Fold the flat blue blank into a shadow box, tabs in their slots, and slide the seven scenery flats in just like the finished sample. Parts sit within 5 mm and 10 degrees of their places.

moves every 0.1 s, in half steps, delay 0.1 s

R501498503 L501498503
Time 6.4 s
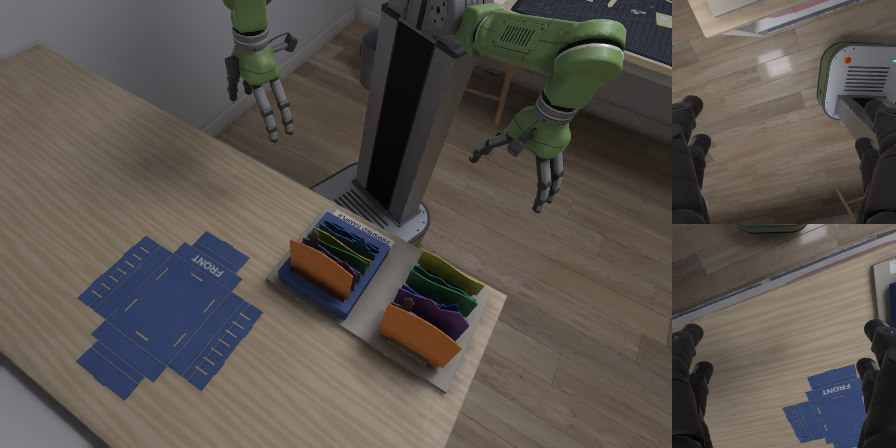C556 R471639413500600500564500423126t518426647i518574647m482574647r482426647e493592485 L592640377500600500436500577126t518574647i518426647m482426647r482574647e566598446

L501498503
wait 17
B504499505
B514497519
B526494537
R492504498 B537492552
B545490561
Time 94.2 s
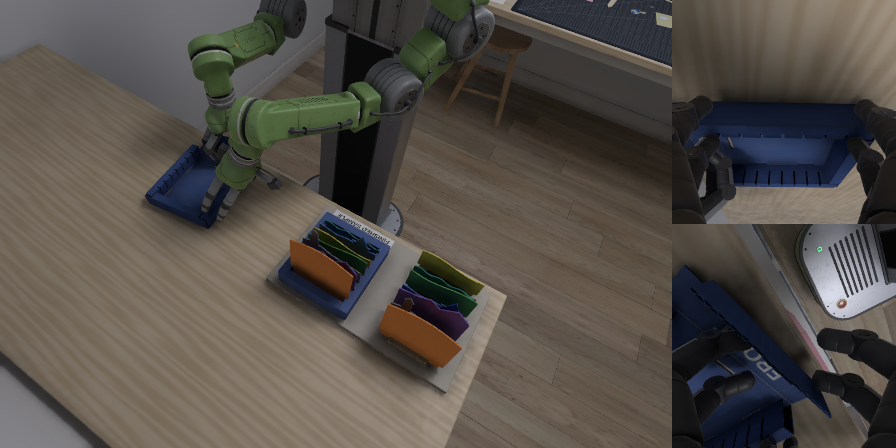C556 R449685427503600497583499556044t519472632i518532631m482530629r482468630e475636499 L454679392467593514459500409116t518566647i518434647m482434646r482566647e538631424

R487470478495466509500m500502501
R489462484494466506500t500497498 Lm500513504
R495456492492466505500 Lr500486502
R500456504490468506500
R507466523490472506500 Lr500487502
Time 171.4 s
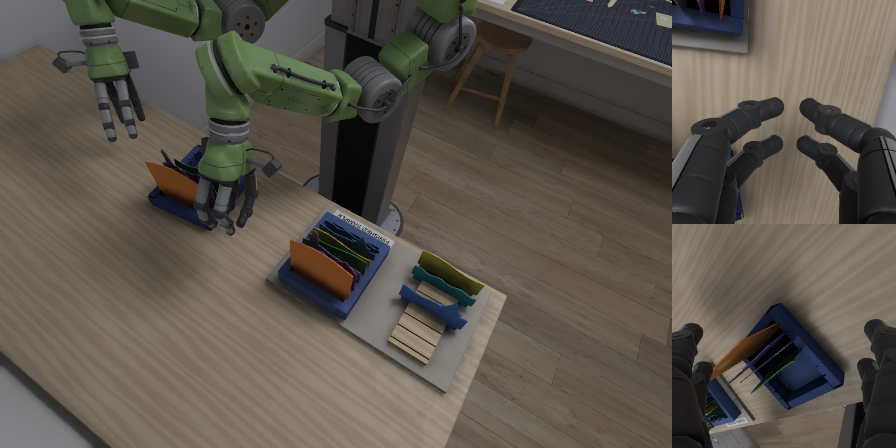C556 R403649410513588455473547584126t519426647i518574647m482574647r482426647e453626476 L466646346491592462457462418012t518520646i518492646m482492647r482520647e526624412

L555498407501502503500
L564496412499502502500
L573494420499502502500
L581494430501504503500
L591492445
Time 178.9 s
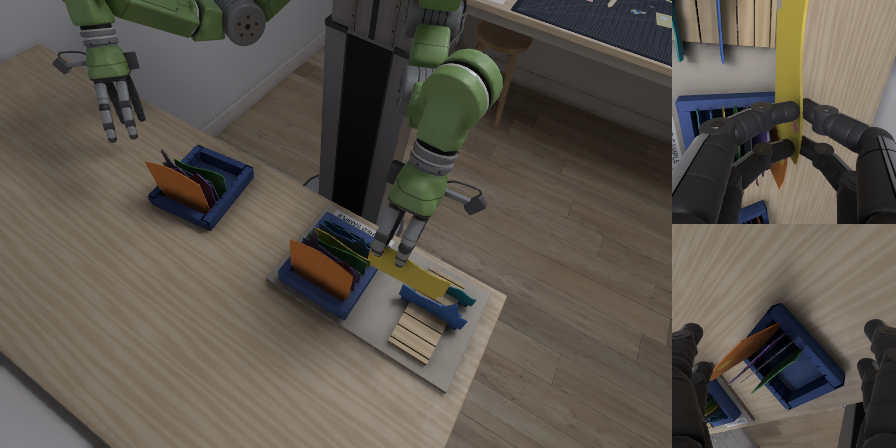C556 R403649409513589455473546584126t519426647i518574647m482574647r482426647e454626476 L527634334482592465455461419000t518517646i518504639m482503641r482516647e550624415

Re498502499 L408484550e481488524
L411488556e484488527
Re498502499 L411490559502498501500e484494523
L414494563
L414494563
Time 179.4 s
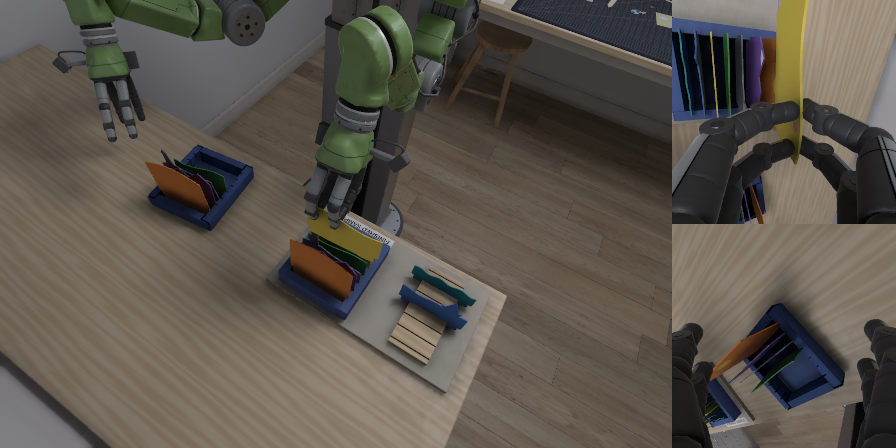C556 R403649410513589455473546584126t519426647i518574647m482574647r482426647e453627476 L502631349483592465457461418000t518517646i518504639m482503641r482516647e545622421

L415496564499500502500
L417498565
L418500567502498501500
L418504567
L420506568
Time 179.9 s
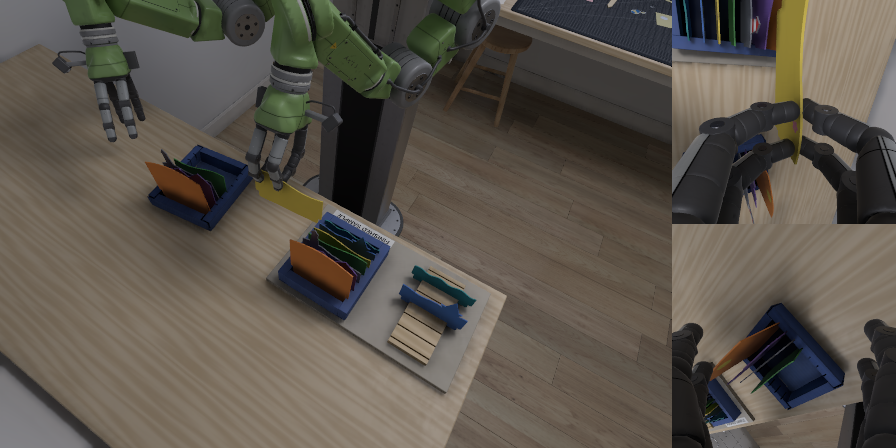C556 R403649410513589455473546584126t519426647i518574647m482574647r482426647e453627476 L479631367483592465458461418000t518517646i518504639m482503641r482516647e538621424

L421508569501500503500
L423510571
L423512571499498502500
L425516572
L426518573
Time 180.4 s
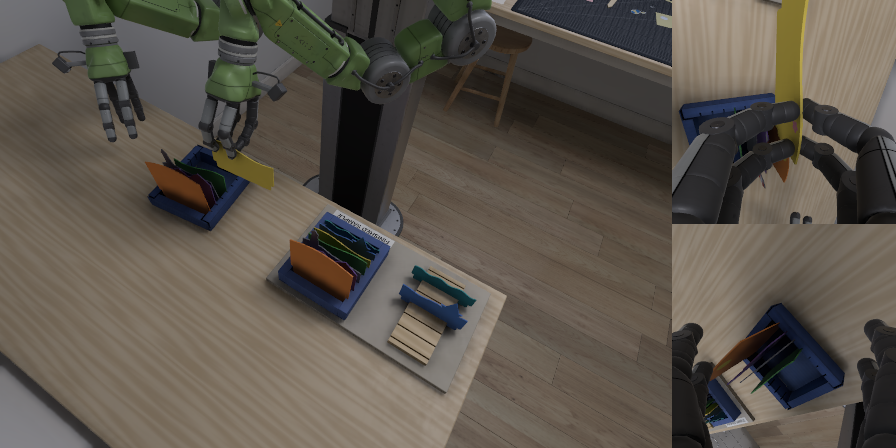C556 R403649410513589455473546584126t519426647i518574647m482574647r482426647e453627476 L457634386484592464460460418000t518517646i518504639m482503641r482516647e528621427

L428522574502500501500
L428524574502498501500
L430528570
L433532565
L447540554501500503500
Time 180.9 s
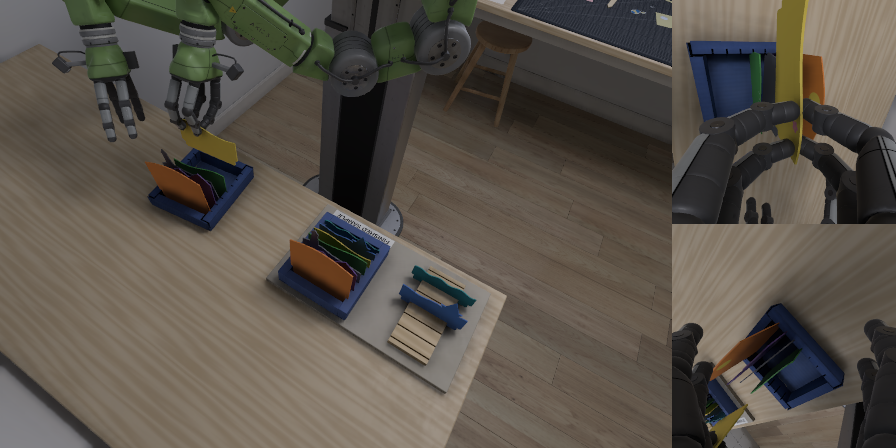C556 R403649410513589455473546584126t519426647i518574647m482574647r482426647e453627476 L437642405484592464461461417000t518517646i518504639m482503641r482516647e514622432

L466546538
L483536520
L496516507
hold
hold
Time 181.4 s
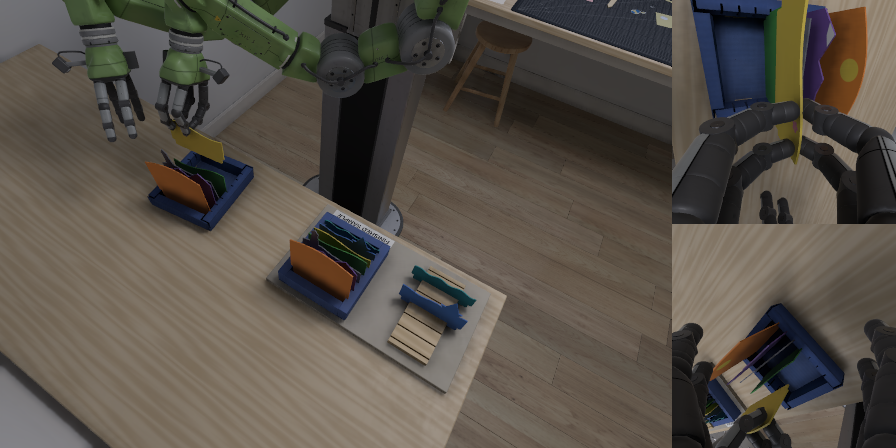C556 R403649410513589455473546584126t519426647i518574647m482574647r482426647e453627476 L432649411484592464461460417000t518517646i518504639m482503641r482516647e512625434

hold
hold
L501532498503500499500
L502564497505498496500
L502578497507496497500
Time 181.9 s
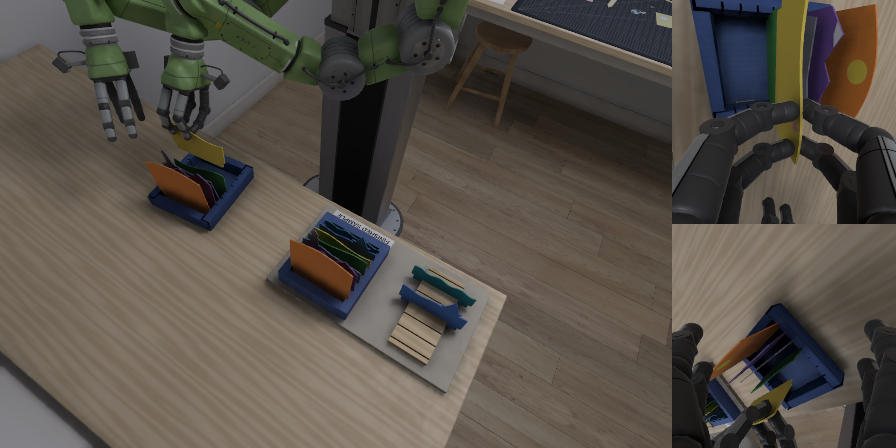C556 R403649410513589455473547584126t519426647i518574647m482574647r482426647e453627476 L432656411485593466461463416000t518517646i518504639m482503641r482516647e512628434

L499572497507498497500
L501554498
L503530499500500500500
L503512502
hold
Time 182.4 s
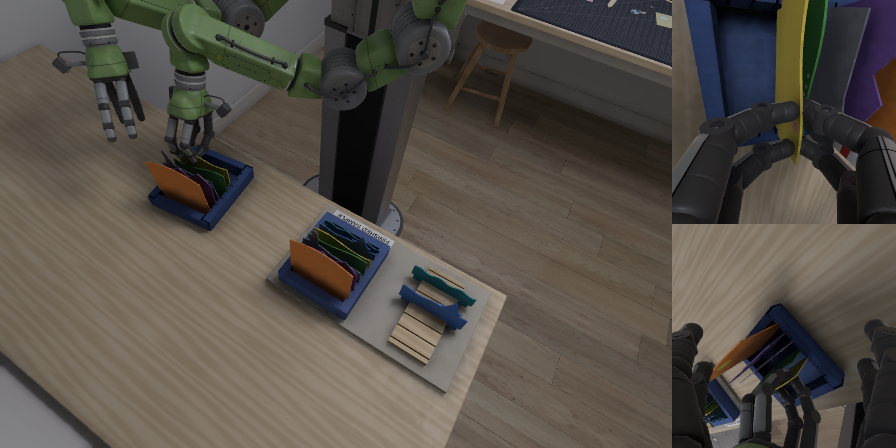C556 R403649410513589455473547584126t519426647i518574647m482574647r482426647e453627476 L431669410487594468462465414000t518517646i518504639m482503641r482516647e513632433

hold
hold
L505498499
L505498499500502500500
hold
hold
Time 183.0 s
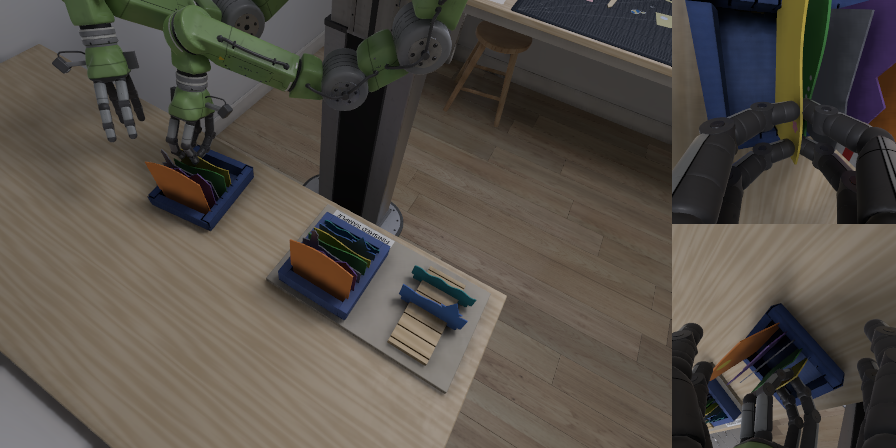C556 R403649410513589455473547584126t519426647i518574647m482574647r482426647e453627476 L432669410487594468461465415000t518517646i518504639m482503641r482516647e514633433

L503506502
L503512502
L503508502
hold
Lt500498502r500500501
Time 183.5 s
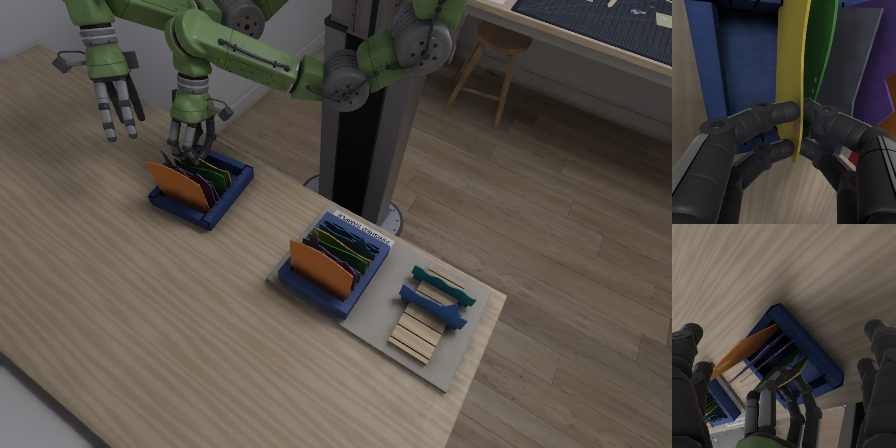C556 R403649410513589455473547584126t519426647i518574647m482574647r482426647e453627476 L432670410487594468461465415000t518517646i518504639m482502641r482516647e514633433

Lt500497502r500500501
L503500499r500499500
L503508499t500495500r500498499
L503516499t500494498r500499499
L504516500t500497498
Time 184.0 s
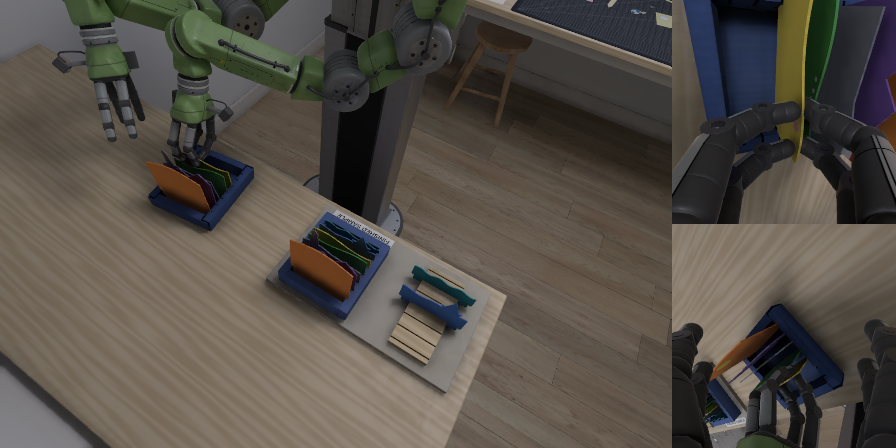C556 R403649410513589455473547584126t519426647i518574647m482574647r482426647e453627476 L432672410487594468461465415000t518517649i518505639m482503641r482517647e515634433

L504512500
hold
hold
hold
hold
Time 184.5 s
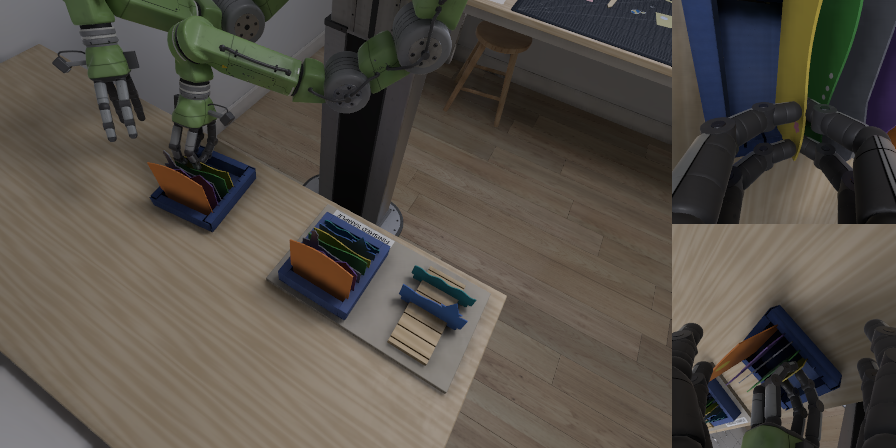C556 R403649410513589455473547584126t519426647i518574647m482574647r482426647e453627476 L432674410487594468461465415000t518518648i518506638m482504640r482518647e515634433

Lt500505499i500494503m500494503r500503499
Lt500504498
Lt500504498i500494503m500494503
Lt500503501i500496503m500497502r500503500
L502498501t500502502i500498502
Lt500500501r500501501
